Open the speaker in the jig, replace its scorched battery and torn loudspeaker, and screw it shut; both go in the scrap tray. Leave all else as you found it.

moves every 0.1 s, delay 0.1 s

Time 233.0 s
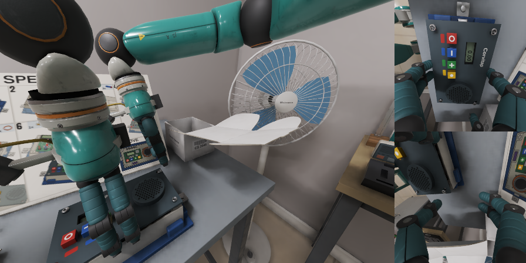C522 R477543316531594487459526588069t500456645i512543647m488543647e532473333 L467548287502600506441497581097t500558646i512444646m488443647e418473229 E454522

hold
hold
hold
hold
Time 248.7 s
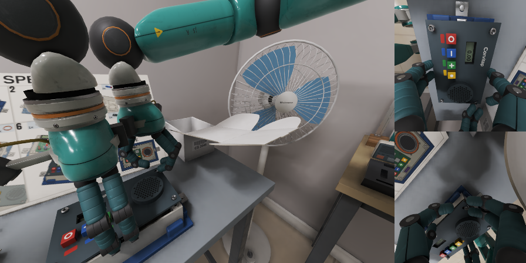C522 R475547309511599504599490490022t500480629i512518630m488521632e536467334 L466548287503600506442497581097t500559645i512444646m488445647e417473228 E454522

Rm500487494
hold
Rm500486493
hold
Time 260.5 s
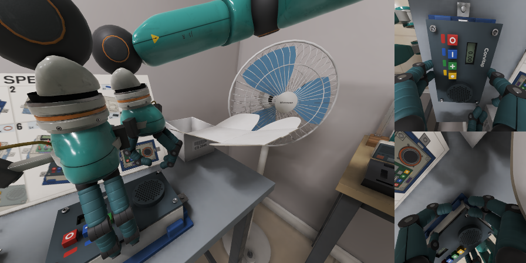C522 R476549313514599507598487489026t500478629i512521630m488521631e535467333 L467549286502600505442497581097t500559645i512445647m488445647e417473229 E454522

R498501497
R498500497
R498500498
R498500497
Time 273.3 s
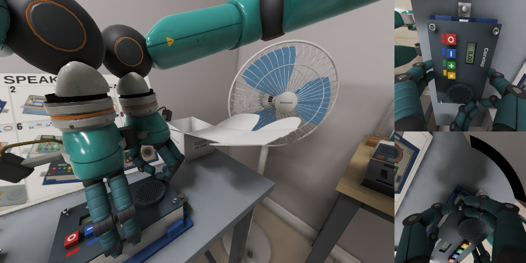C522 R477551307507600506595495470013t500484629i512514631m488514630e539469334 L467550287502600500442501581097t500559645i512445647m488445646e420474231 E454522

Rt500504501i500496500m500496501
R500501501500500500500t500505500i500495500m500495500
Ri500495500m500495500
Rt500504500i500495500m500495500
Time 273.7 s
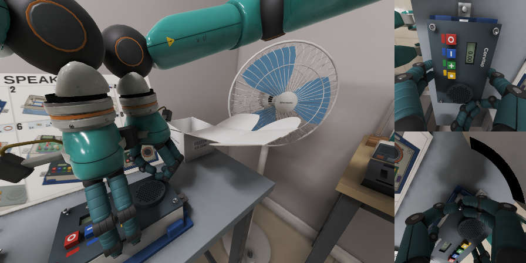C522 R477551307506600506596496471006t500488629i512511631m488511630e539469334 L467550287502600500442501581097t500559645i512445647m488445646e420474231 E454522

Rt500503500i500495500m500498500
Rt500499500i500499500m500500501
Rt500505496i500496497m500495497
Rt500511491i500491493m500489493
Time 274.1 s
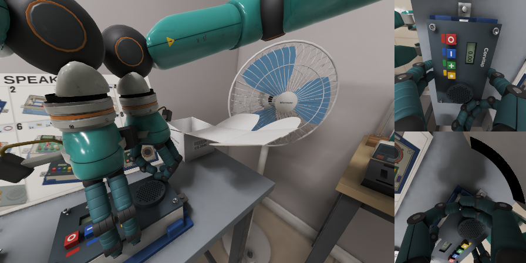C522 R477551307506600506596496471001t500490629i512507630m488509630e539469334 L467550287502600500442501581097t500559645i512445647m488445646e420474231 E454522

Rt500516488i500488491m500486491
Rt500514490i500491494
R501500500t500515490i500492496m500484492
hold
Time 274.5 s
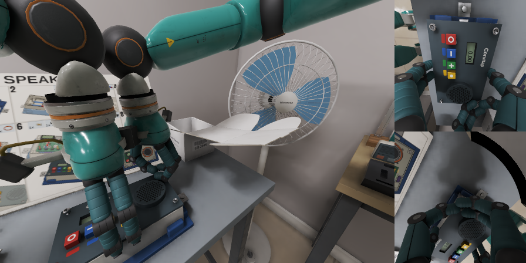C522 R477551307506600506595496471000t500492628i512501626m488509630e539469334 L467550287502600500442501581097t500559645i512445647m488445646e420474231 E454522

Rt500515489m500483491
Rt500516489i500492495
hold
Li500536497m500532498
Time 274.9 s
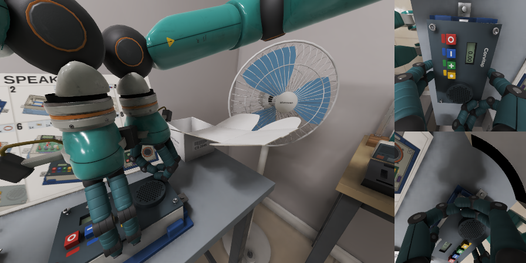C522 R477551307506600506596496471000t500492629i512499627m488509630e539469334 L467550287502600500442501581097t500559645i512445647m488445646e420474231 E454522

Rt500517488i500492494m500482489
hold
R502501501
R503500502
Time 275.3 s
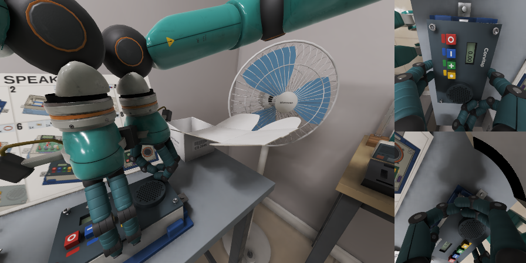C522 R477551307506600506596496471000t500493629i512499628m488509631e539469334 L467550287502600500442501581097t500559645i512445647m488445646e420474231 E454522

R503500503
R504500503501500499500
R505499504
R505499505501500498500
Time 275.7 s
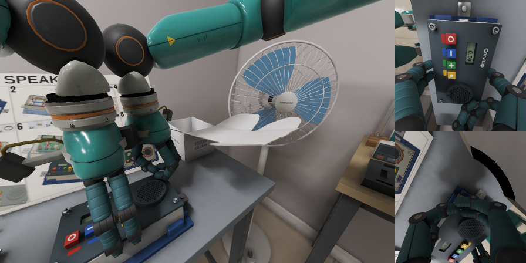C522 R478550307507600506596495471000t500493629i512499628m488509631e539469334 L467550287502600500442501581097t500559645i512445647m488445646e420474231 E454522

R506499505
R505499505501501499500
hold
R504500505501500499500
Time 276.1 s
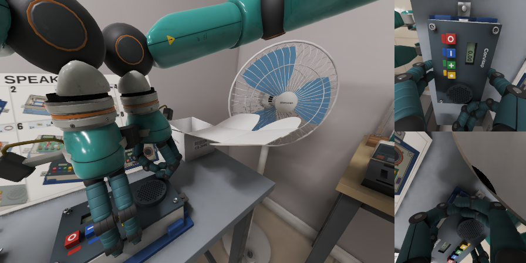C522 R478550308508599507595494470000t500493629i512499628m488508631e539468334 L467550287502600500442501582097t500559645i512445647m488445646e420474231 E454522

hold
hold
R502501503500500500500
R500501501499500501500
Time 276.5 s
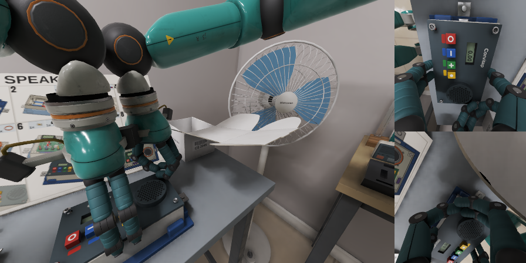C522 R478550308508599507595494471000t500493629i512499628m488508631e539468334 L467550287502600500442501582097t500559645i512445647m488445646e420474231 E454522

R499501500499500502500
R497501498499500502500 L500503500
R497501497499500502500 L500504500
R497500497498500502500 L500505500
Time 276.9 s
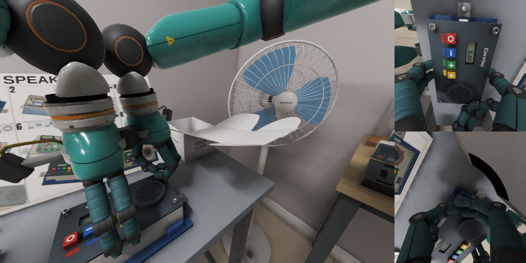C522 R478551308507600506595495471000t500493629i512499628m488508631e539469334 L467550287502600500442501581097t500559645i512445647m488445646e420474231 E454522

R497499497t500514490i500493495m500483490
R496499496t500512492i500495496m500485492
Rt500510494i500497498m500487493
Rt500507496i500498499m500488494
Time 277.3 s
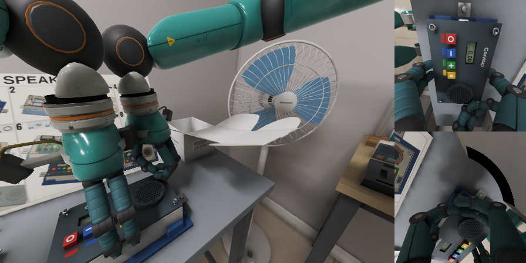C522 R477550307506600505595496470000t500493629i512499628m488508631e539469334 L467550287502600500442501581097t500559645i512445647m488444646e420474231 E454522

Rt500505497i500500499m500490495
Rt500502498i500502500m500492496
Rt500503498i500502501m500494498
hold
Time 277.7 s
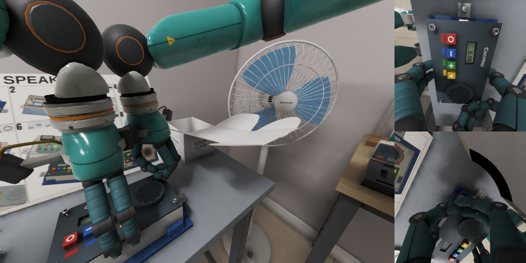C522 R477550307506600505595496470000t500492630i512501629m488508631e539469334 L467550287502600500442501581097t500559645i512445647m488445646e420474231 E454522

hold
L501507500
L501509500
R497498497 L501511500i500536497m500535498
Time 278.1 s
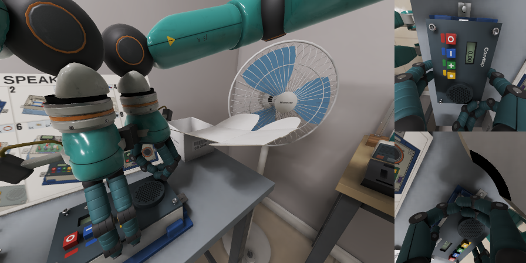C522 R477550307506600505595496470000t500492630i512501629m488508631e539469334 L467550287502600500442501581097t500559645i512444646m488444646e420474231 E454522

R497497497 L501513500
hold
R496496498t500505496i500500499e498494500
R496495498 L501512500
R496494497
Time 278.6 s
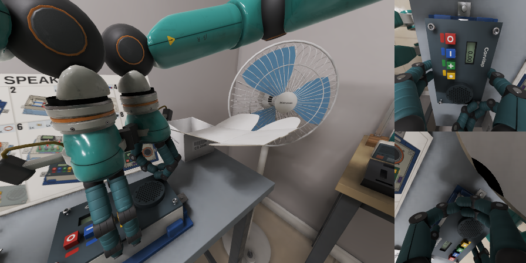C522 R477550308506600505595496470000t500492631i512502629m488508632e539468334 L467551287502600500442501581097t500558645i512444646m488444646e420474231 E454522

hold
Rt500506495i500498499m500492496
hold
Rt500507495i500497499
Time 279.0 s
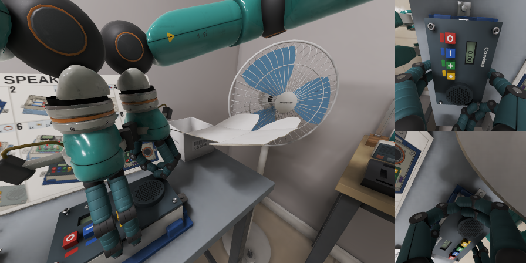C522 R477549307506600505595496470000t500492631i512502629m488508632e539467334 L467551287502600500442501581097t500558645i512444646m488444646e420474231 E454522

Rt500508494m500491495
hold
Rt500509493i500497498m500490495
hold
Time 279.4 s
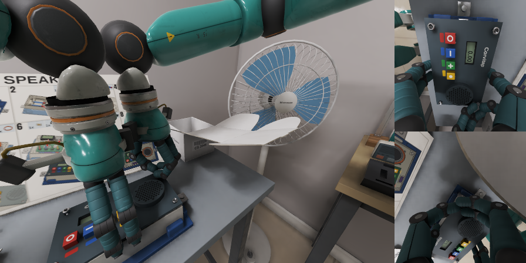C522 R477549307506600505595496470000t500492631i512501629m488508632e539467334 L467551287502600500442501581097t500558645i512444646m488444646e420474231 E454522

hold
R496497497499499502500t500510492i500496497m500489494
R495498497
R494498496499500502500t500511491i500495497m500488493
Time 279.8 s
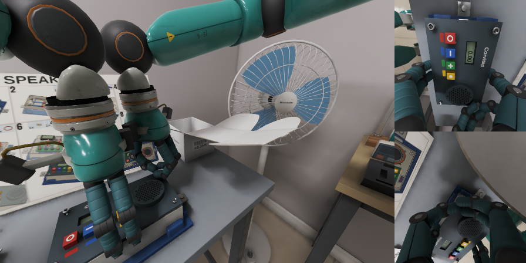C522 R477549307506600505595496470000t500492631i512501629m488508632e539467334 L467551287502600500442501581097t500558645i512444646m488444646e420474231 E454522

R494498496498500503500
R494498495t500512490i500494496m500487492
hold
R493497495
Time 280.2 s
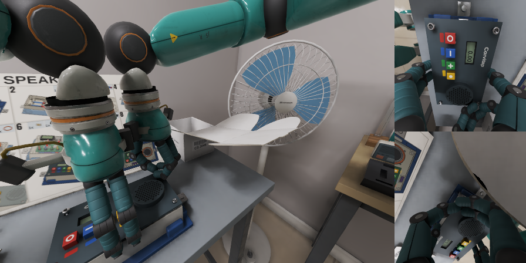C522 R477549307504600503595497470000t500493631i512500629m488508632e540468335 L467551287501600500442501581097t500558645i512444646m488444646e420474231 E454522

Rt500513489i500494495m500486491
hold
hold
Rt500514489i500493495m500484491
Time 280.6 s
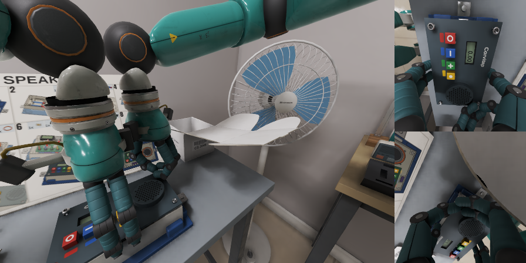C522 R477549307504600503595497470000t500493631i512500629m488509632e540468335 L467551287501600500442501581097t500558645i512444646m488444646e420474231 E454522

hold
Rt500514488i500492494m500483490
hold
R494497495499498501500t500515487i500491493m500482489
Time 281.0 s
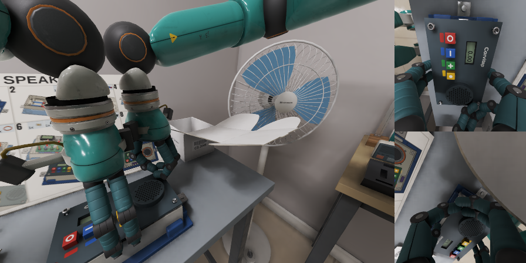C522 R477549307504600503595497470000t500494631i512500629m488509632e540468335 L467551287501600500442501581097t500558645i512444646m488444646e420474231 E454522

R494498495497491499500
R493498495495485496500t500516486
R493498494494482495500
R493498494494483495500t500517485i500490493m500481489
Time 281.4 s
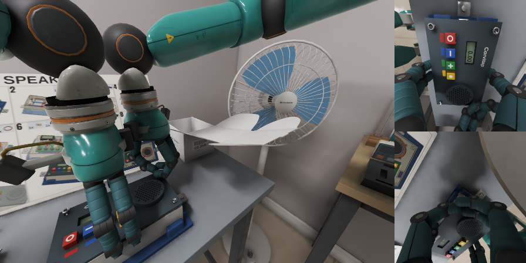C522 R477550308507600501598493480000t500494631i512500629m488509632e539468334 L467551287501600500442501581097t500558645i512444646m488444646e420474231 E454522

R494498494496495499500
R495497494500509502500
R495497495502516504500t500517484i500490492m500480488
R495497495503518504500
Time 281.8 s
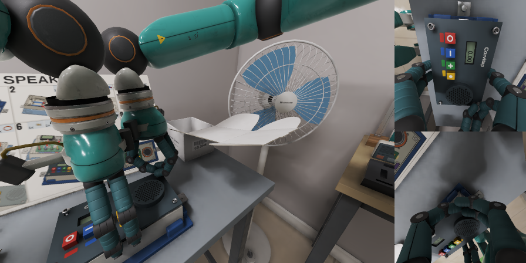C522 R477549308511599498598488486000t500494631i512499629m488509632e537469334 L467551287501600500442501581097t500558645i512444646m488444646e420474231 E454522

R495497495503518504500t500518483i500490491m500479487
R495498496503518504500
R495497496503513504500
R494497496501506502500t500516487i500491493m500480488
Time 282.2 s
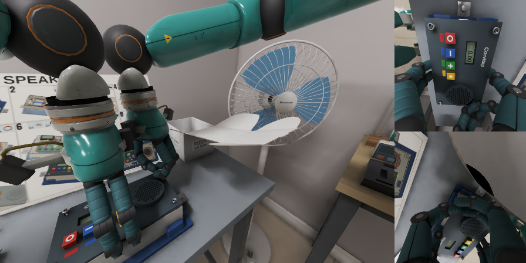C522 R477550308507600501592494460000t500495630i512499629m488509632e539468334 L467551287501600500442501581097t500558645i512444646m488444646e420474231 E454522

R494498496498495500500t500515488i500492494m500481489
R493498496496486499500
R493498495496482499500
R494498495496481498500
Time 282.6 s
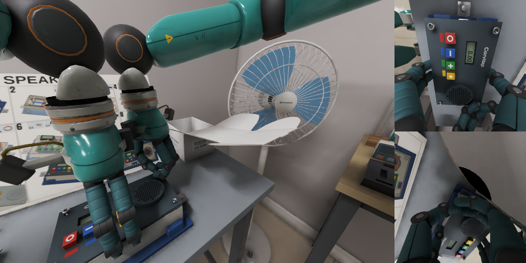C522 R477550308507600500593493464000t500495630i512499629m488509633e539469334 L467551287501600500442501581097t500558645i512444646m488444646e420474231 E454522

R494498494495480498500t500514488i500492494e490497498
R494498493495481498500
R494498493496486499500
R494498493498492500500t500516486i500491493
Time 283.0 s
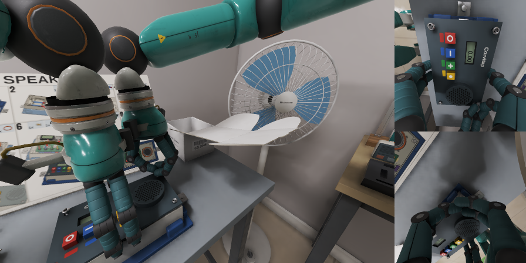C522 R477549308512599497599488490000t500495631i512499629m488509632e537468334 L467551287502600500442501581097t500558645i512444646m488444646e420474231 E454522

R494498493500503502500
R495498493502512503500m500480489
R495498494503517504500
R495498494503518505500t500517485i500490492m500479488
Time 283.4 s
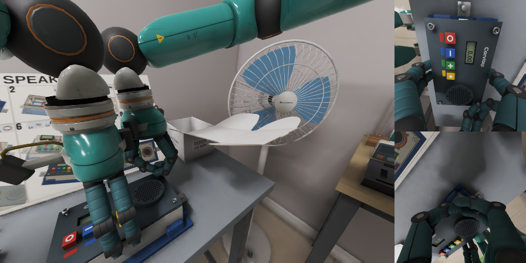C522 R477549308512599498598488486000t500495631i512499629m488509632e537468334 L467551287501600500442501581097t500558645i512444646m488444646e420474231 E454522

R495498495503518505500
R494498495503517504500
R494498495503513503500t500518484i500489491m500478486
hold
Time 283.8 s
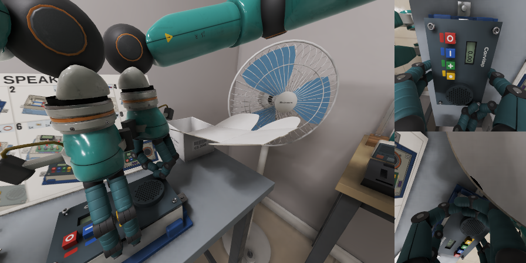C522 R477549308507600501592494460000t500495630i512499629m488510633e539468334 L467551287501600500442501581097t500558645i512444646m488444646e419474231 E454522

R494498495499496501500
R493498495498487500500
R494498495498484500500
R494498494499487501500
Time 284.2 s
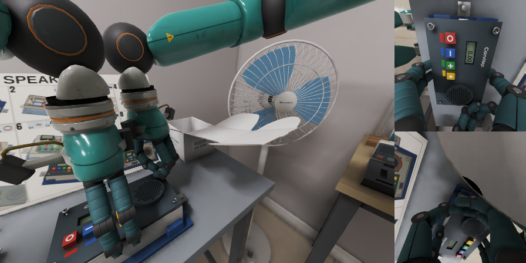C522 R477549308506600502593495463000t500495630i512498629m488510633e539468334 L467551287502600500442501581097t500558645i512444646m488444646e420474231 E454522

R494498494499492501500t500517486i500490493m500479487
hold
Rt500518484i500489491m500478486
hold
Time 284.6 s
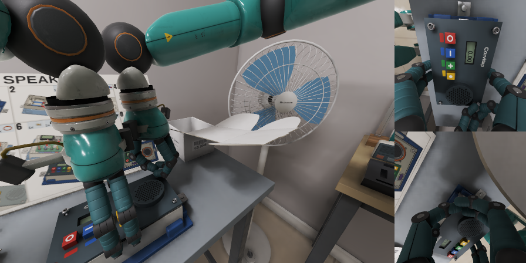C522 R477549308507600502596494474000t500495631i512498629m488509633e539468334 L467551287501600500442501581097t500558645i512444646m488444646e420474231 E454522

hold
R496500496t500519483i500488490m500477485
R497501497
R499501499 L501508500
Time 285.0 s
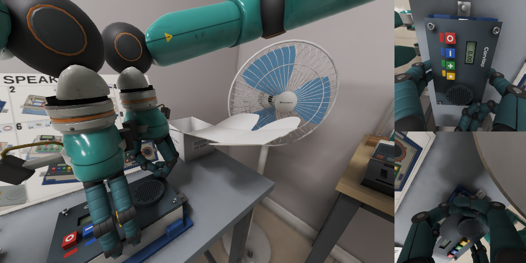C522 R477549308507600502596494474000t500495631i512498629m488509633e539468334 L467551287501600500442501581097t500558645i512444646m488444646e420474231 E454522

R500502500t500520482i500487490m500476484 L500505500
R501502500 L500503500
Rt500521481i500487489m500475484 L500501499
L500501499
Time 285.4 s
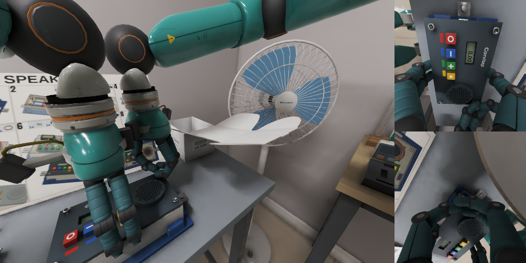C522 R477550308506600501597495475000t500495631i512498629m488509633e540468335 L467550287502600500442501581097t500558645i512444646m488444646e420474231 E454522

L500501500
hold
hold
Rt500512491i500493495m500486493 Lt500477501i500518501m500518501
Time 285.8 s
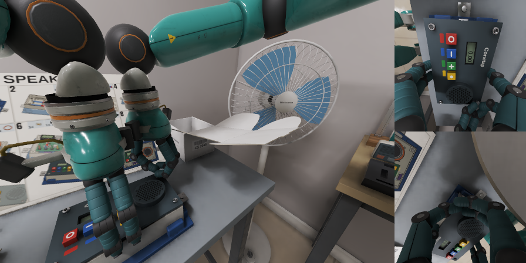C522 R477550308506600501597495475000t500495631i512498629m488509633e540468335 L467550287502600500442501581097t500558645i512444646m488444646e420474231 E454522

Rt500500499i500499500m500499500 Lt500501500i500500501m500500501
Rt500498500i500501500m500501500 Lt500501500i500499500m500499500
Rt500497500i500503500m500503500 L500502500t500502500i500498500m500498500
Rt500497499i500504499m500505500 Lt500503500i500497500m500497500
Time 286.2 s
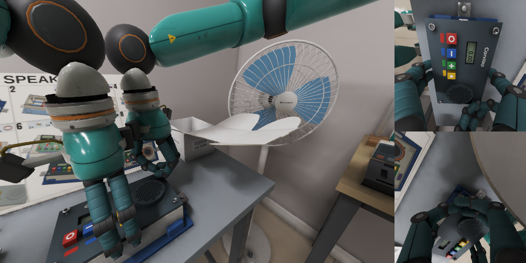C522 R477550308506600501597495475000t500493631i512499630m488509633e540468335 L467550287502600500442501581101t500561645i512443647m488443647e420474231 E454522

Rt500493499i500511500m500508499 Lt500507500i500493500m500493500
Rt500491500i500514501m500508499 Li500493500m500493500
Rt500493499i500512501m500503498 Lt500502500i500497500m500497500
Rm500500499 Lt500499500
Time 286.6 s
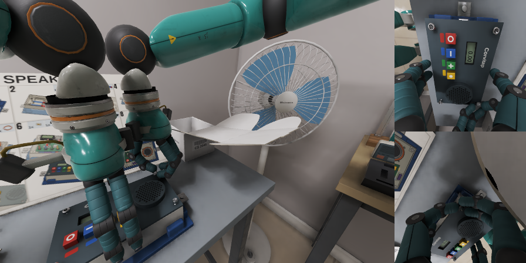C522 R477550308506600501597495475008t500487630i512508630m488516632e540468335 L467550287502600500442501581114t500567645i512436647m488436647e420474231 E454522

Lt500498500
Rm500499500
Ri500501500
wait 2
L500500500
hold
L500497500
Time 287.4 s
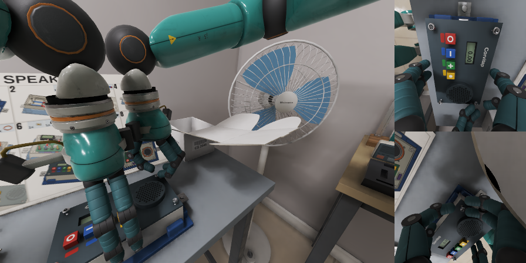C522 R477550308506600501597495475016t500483629i512515630m488516631e540468335 L467550287502600500442501581113t500566645i512436647m488436647e420474231 E454522

L500494500
L500491500
L500489500
L500490500
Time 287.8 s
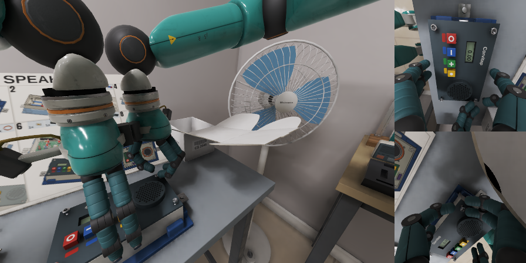C522 R477550308506600501597495475016t500483629i512515630m488516631e540468335 L467548287502600500442501581113t500566645i512436647m488436647e420473231 E454522

L501492500
L501495500
hold
hold
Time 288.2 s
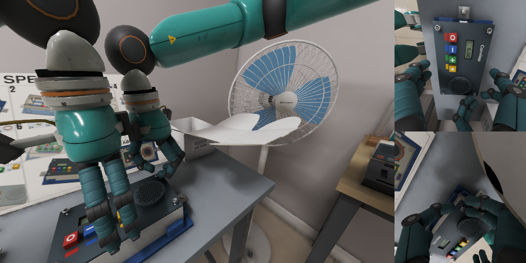C522 R477550308506600501597495475016t500483629i512515630m488516631e540468335 L467544287502600500442501581113t500566645i512436647m488436647e419471231 E454522

L500500500
hold
R500501499501500500500t500502499i500499500m500498499
R501501498502501499500t500506497i500496498m500495498
R502501497503503499500t500503499i500498499m500498499
R501502498503504500500t500506497i500495498m500495498
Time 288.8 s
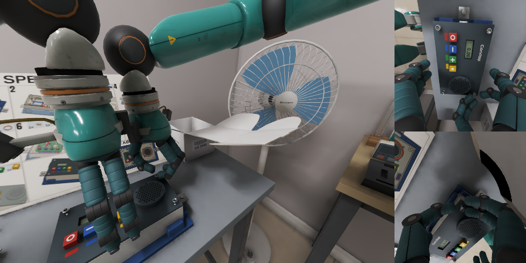C522 R478550307506600503597495474012t500485628i512514630m488514630e540468334 L467544287502600500442501581113t500566645i512436647m488436647e419470231 E454522

R501502499t500498502i500501501m500501501
R501501500501501500500
R500501500
hold
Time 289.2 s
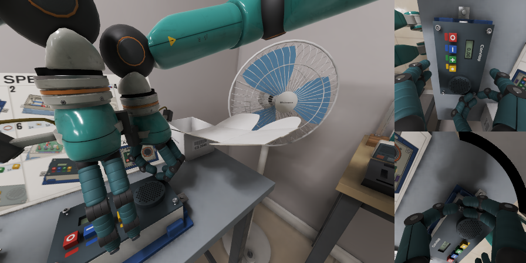C522 R478551307506600505596496471009t500486629i512513630m488513630e539468334 L467544287502600500442501581113t500566645i512436647m488436647e419471231 E454522

hold
hold
Rt500505500i500496500m500495500
hold
Rt500505500i500496500m500495500
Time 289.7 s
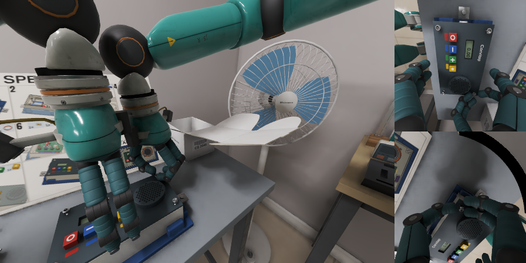C522 R478551307506600506595496471010t500486629i512513630m488513630e539468334 L467544287502600500442501581113t500566645i512436647m488436647e419471231 E454522

Rt500504500i500496500m500495500
Rt500499500i500496501m500501500
Rt500498500i500496501m500501500
Rt500501499i500501500m500498499
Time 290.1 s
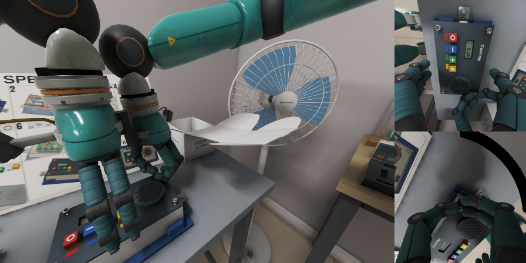C522 R478551307506600506595496471002t500490630i512508630m488509631e539468334 L467544287502600500442501581113t500566645i512436647m488436647e419471231 E454522

Rt500504498i500500498m500496498
Rt500506497i500499498m500495498
Ri500497498m500495498
hold
